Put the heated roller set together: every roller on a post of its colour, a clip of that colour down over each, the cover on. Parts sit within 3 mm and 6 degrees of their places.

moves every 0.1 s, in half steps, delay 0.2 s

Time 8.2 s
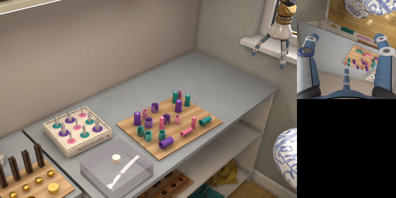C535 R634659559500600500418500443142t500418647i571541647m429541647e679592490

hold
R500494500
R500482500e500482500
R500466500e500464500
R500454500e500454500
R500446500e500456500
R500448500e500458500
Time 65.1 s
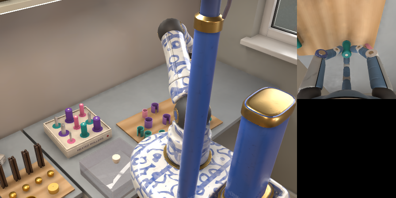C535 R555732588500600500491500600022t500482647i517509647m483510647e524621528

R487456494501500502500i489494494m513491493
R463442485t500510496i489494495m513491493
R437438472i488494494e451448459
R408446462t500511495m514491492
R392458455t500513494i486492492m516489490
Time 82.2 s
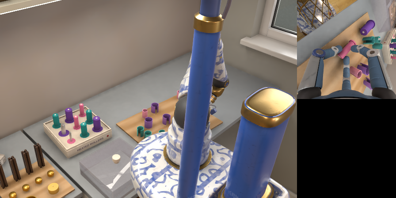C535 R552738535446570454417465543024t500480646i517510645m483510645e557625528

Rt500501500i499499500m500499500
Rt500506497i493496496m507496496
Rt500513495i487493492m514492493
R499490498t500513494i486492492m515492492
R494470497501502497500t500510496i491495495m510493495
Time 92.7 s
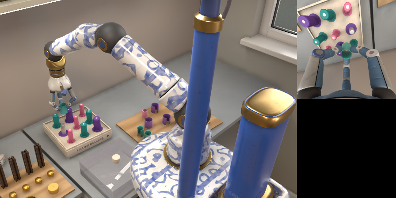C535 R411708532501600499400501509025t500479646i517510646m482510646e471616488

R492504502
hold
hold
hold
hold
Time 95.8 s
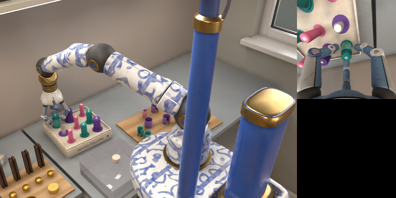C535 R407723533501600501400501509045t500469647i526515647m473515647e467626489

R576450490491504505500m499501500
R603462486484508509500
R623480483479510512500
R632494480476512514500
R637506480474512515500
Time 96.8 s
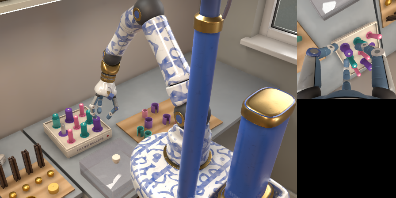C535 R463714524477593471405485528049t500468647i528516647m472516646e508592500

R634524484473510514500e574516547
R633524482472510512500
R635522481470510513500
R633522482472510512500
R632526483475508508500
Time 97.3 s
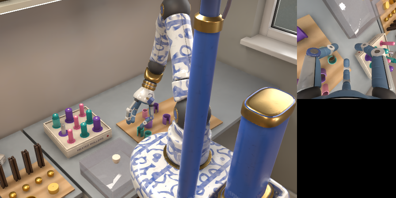C535 R499720519462579453411482541049t500468647i528516647m472516646e529596512

R623526483478506506500
R592528487
R560528492496500500500
R527518495
R509506499499500498500
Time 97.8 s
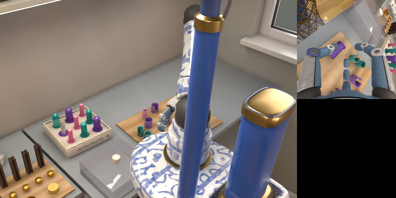C535 R526726515455569444414483548049t500468647i528516647m472516646e546607521

hold
hold
R498524501
R499544503t500503500i498499500m502499500
R499546503t500509500i493496500m507496500
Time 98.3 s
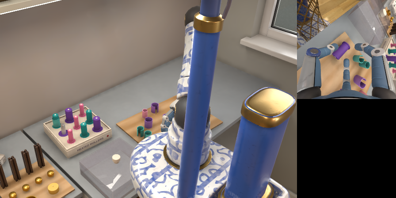C535 R527729515455569443414483548049t500468647i528516647m472516646e546609522

R500534500t500504500i498498500m502499500
R499518498t500505498i493496498m507496498
Rt500502500i498499500m501499500
Rt500499500i496498500m503498500
Rm502499501
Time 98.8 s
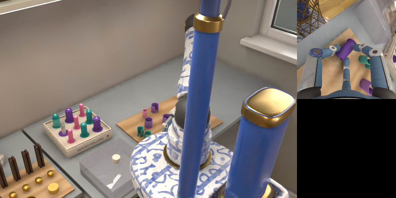C535 R527737515455569443414484548035t500474646i522513646m478513645e547615526

Ri497498500m503498500
Rt500501500i499499500m501500500
R500496500t500508498i492495497m508495497
R497478499502500499500t500514495i485491492m515491492
R490456499503500498500t500517493i482490489m519489489
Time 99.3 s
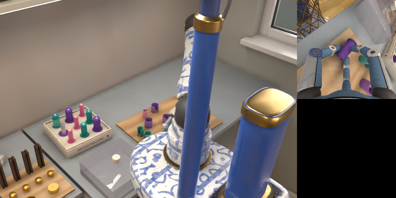C535 R527736515455569443414484548031t500474646i519511646m480512646e547615525

R465438500508500493500i487493492m516488490
R437432500512500488500t500516494i491495496m516485491
R409436500520498479500t500514495i494497498m513485493
R392446501528498472500t500515494i492496497m515484491
R380456501533498469500i492496496m515483490
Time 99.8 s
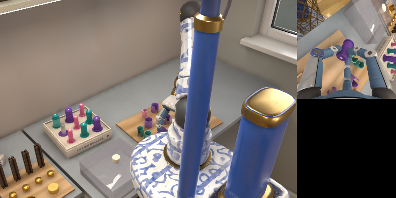C535 R518723515460576449413486547021t500477646i510506642m484513645e541602517

R380464501533498469500
R378468502533498469500e402464412
R373472501532498467500t500513495i496498498m511484492
R372474499534498466500t500511495i498500499m509485493
R373474501534498466500t500510496i499501500m508485494
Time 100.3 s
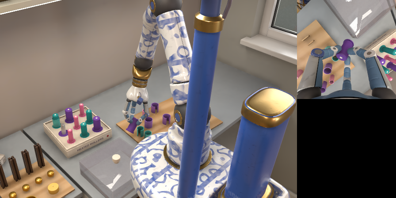C535 R487713517487596474409500542021t500477646i509506642m483513646e516585494

R374474500535498468500t500512495i497500499m510485493
R373476501535498468500t500515494i495498498m513484491
R373476501534498466500t500516493i493496496m515482489
R373476501534498466500i494497497
R375478501534498466500t500515493i495497497m513483490
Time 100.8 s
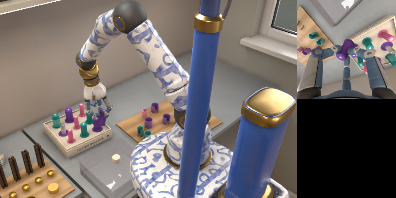C535 R454707518518598504411515542021t500476646i509506642m482512646e490588475

R374482502534498466500i496498498
R381492503529498474500
R394504502521498481500t500514494i497499499
R427520501512498488500
R462532502504500495500t500515493i497498498m514482490
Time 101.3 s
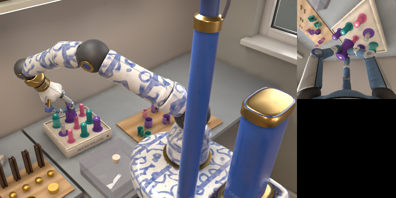C535 R422702518544585530416527546021t500476646i508506642m481511646e464614465

R486524504
Ri498499499m513482490
R501502502
Rt499516493i497498498m515482489
R500502500
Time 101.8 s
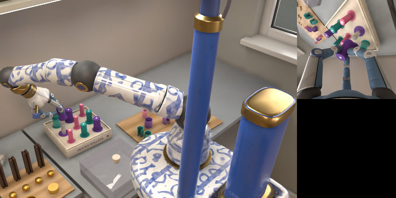C535 R414706519547582533417529547021t500476646i509506642m481511646e457633467

R499512498495500508500
R501524497490500515500
R502530499491500517500
R503536501492500514500t499516493i498498499m515481488
R501552502
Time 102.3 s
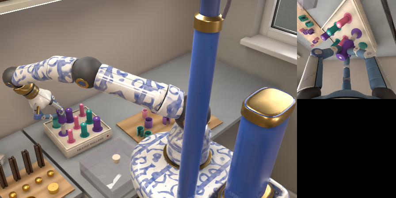C535 R414711518540587529415524546021t500476646i509506642m481511646e459629468

R500564500t499512495i499499499m513489492
R499558498t500504499i499500500m504495498
R500542500t500499500i500501500m499500500
R500524500i501501500m498500500
Rt500498500i502501500m498500500
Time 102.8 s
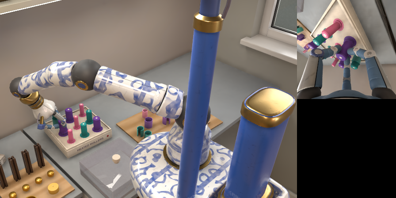C535 R414725518538588527414522546023t500475647i509506642m481513646e457634469

Rt500498500i503501500m498500500
Rt500494500i508504501m495502500
Rt500492500i514508503m492504500
Rt500494500i514508503m494503500
Rt500498500i511506503
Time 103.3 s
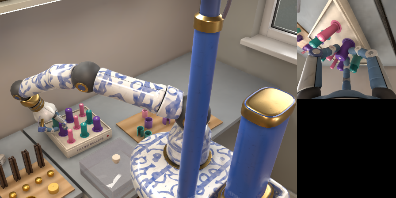C535 R414726518537589527414522546036t500469647i516510643m475514646e457635469

R502494499i507503502
R502474499
R503452501t500503500i499499501m502499500
R508440505t500505500i496498500m504498500
R519442512500498500500t500505500e516450491
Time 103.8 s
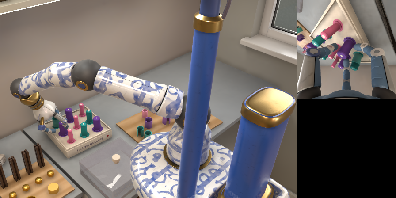C535 R414723518537589527414522546048t500467647i527516646m472516646e458633469

R551458531498498501500t500502500i499500500m501499500e525436495
R581474550499496503500t500504499i494496498m505497498
R600488564498494504500t500501500i499499500m501499500
R608498569496492505500t500504499i494497498m505497499
R611506569497492506500t500510497i489494495m512493496
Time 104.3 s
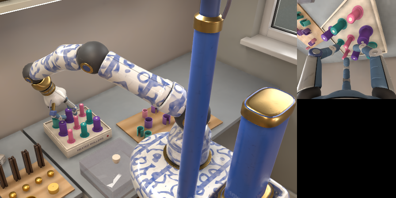C535 R429711528534590528412520543035t500474646i521512646m477513645e466614469

R612510568497490506500t500500501i502501501m500500501
R612512568499490505500t500497501
R611512569499490505500
R611512569497490506500
R611512569498490508500
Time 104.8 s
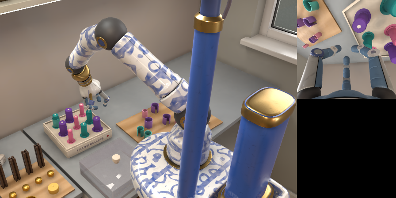C535 R459714547526592528407516534034t500474646i522513646m479512646e479601480

R611512569500490507500
R609512570500490507500
R611512569499488505500
R611512569499488505500
R611512569500490507500
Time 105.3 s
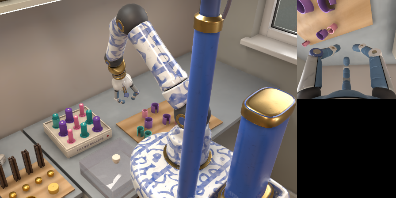C535 R488718566517594529404510524036t500473646i523513647m478513647e495597496

R612512571500490507500
R610512572500488507500
R609512570500488507500
R612512571500490507500
R611512569500490507500
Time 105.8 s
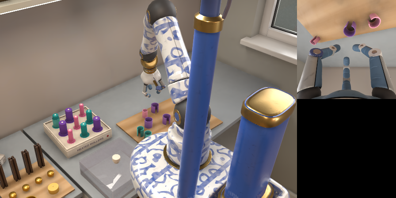C535 R514721583509595529401505515036t500473646i523513647m478513647e514598510

R610514568501492506500
R603516565502494503500
R578520549
R550524529501500502500
R524516514501500502500
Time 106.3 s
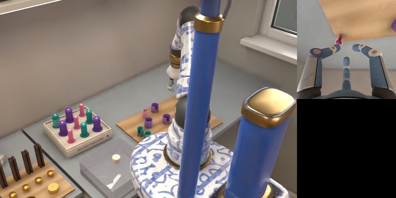C535 R543726602502596529400500508036t500473646i523513647m478513647e544610523

hold
hold
hold
hold
hold
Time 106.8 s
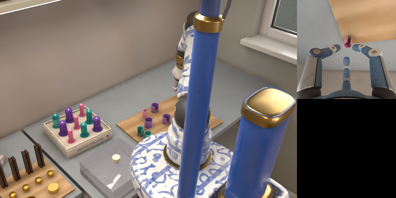C535 R546728604501596529400499508036t500473646i523513647m478513647e547612524

hold
R499500498
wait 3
R499522498
R501544497t500502500i497499500m503499500
R502548499t500508500i495497500m505497500
R502534499t500510500
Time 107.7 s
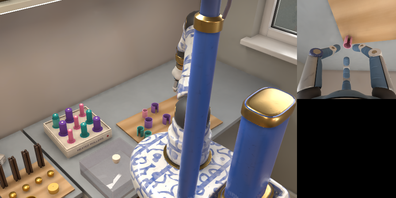C535 R546729603501596529400499508036t500473646i523513647m478513647e547613525

R500518500t500505500i495497500m505497500
R500506500t500504500i495497500m505497500
Rt500502499i496497498m505497498
Rt500508496i490494494m511494494
R500498500t500513493i483490490m518490489
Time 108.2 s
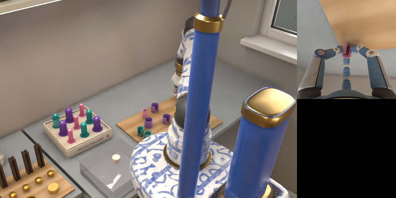C535 R546737603501596529400499508024t500481647i518510647m482510647e547618527

R496478498499502498500t500515492i481490489m519489488
R490454492t500514493
R466440478500506500500i481490489
R441438463497510502500
R414446449495518503500
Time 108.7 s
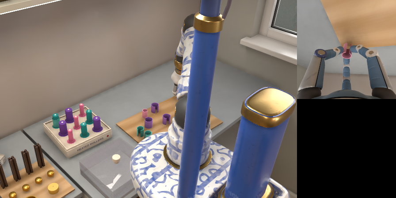C535 R545731602502596529400500509020t500483645i517509646m485509645e544611524

R399458439494526506500
R391468434494530506500
R389476433491530505500
R388482432491532505500
R389486433493532504500e416482456
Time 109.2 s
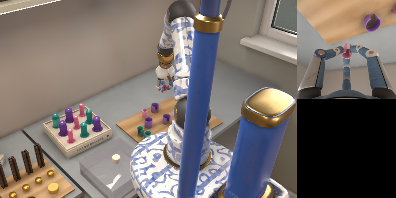C535 R523720589504597525404497527020t500483645i517509646m485509645e528600516

R389486433493532504500e420486454
R388486432493532504500e426490453
R390486432493530504500
R390486432495530503500
R389486433495532503500
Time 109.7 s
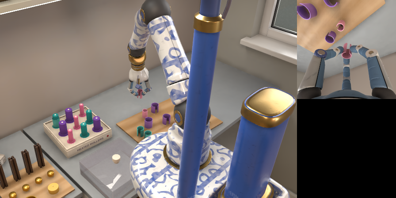C535 R493715570506598518416496554020t500483645i517509646m485509645e507595504

R389486433495532503500
R390486435494532501500
R389484433494532501500
R389486433494532501500
R391486434496530500500
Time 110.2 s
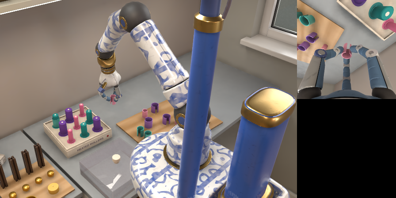C535 R461711550509599511437498578020t500483645i517509646m485509645e489597489

R391488434496524500500i480491489m517489490
R399492439498518501500
R424504454498512501500
R449512469
R476510486
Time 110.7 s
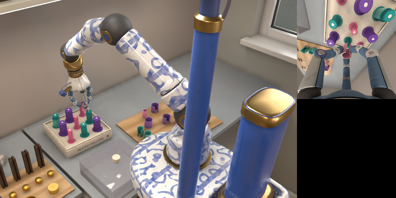C535 R433708533511599505456500590020t500483645i516509646m484509645e477604481

hold
hold
hold
hold
hold
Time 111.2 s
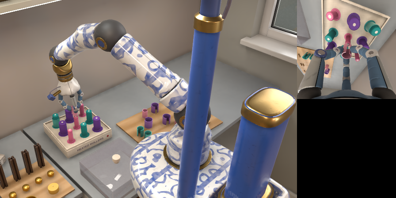C535 R428710530511599505457501590020t500483645i516509646m484509645e475606481

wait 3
R501514502503500494500
R499532503505500488500
R498556501504500491500i481489489m518490491
R500570500
R501562502
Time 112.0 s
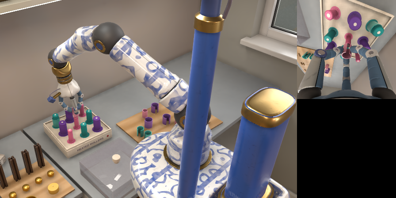C535 R429713531515599506457501590020t500483645i516509646m484509645e473609481

R501548502
R500528500
R500510500500500500500t500510495i486492492m514493493
Rt500503499i495497498m505497498
Rt500499500i500501500m499500500
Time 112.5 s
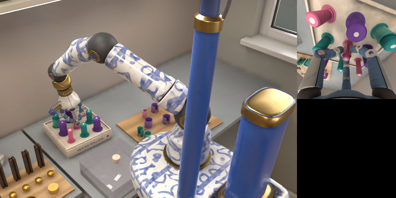C535 R429727531517598507457501591020t500483645i516509646m484509646e469617482

Rt500499500i501501500
Rt500499500i501501500m499501500
Rt500498500i502501500m498501500
Rt500494500i505503500m495503500
Rt500491500i506504500m493504500
Rm495504500
Rm497502500
